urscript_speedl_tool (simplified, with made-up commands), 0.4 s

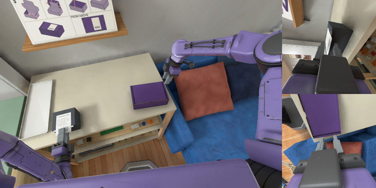R 147 584 479, -18 98 -3, -17 0 99, 30. L -395 664 195, -31 12 94, 4 99 -12, 30. Base. Head -6 57. Camera 1521, 0 84 54, 100 0 0

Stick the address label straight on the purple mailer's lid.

right: speedl(in_tool([0.000, 0.000, 0.000, 0.00, 0.00, 0.00]), a=5)
right: rq_move(175)
left: speedl(in_tool([0.000, 0.000, 0.000, 0.00, 0.00, 0.00]), a=5)
left: rq_move(255)
set_base([0.000, 0.000, 0.000])
set_head([0.00, 0.00])
